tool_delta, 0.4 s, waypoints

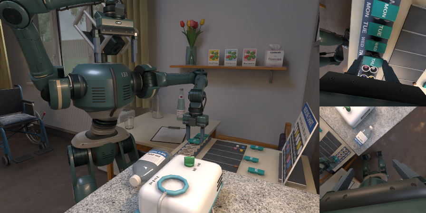R -138 2 693, 0 100 0, -83 0 -56, 110. L 167 375 927, 1 100 0, 86 -1 -50, 55. Base. Camera 1287, 0 23 97, 100 0 0

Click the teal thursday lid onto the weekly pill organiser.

L501500508500500500489 B500500500
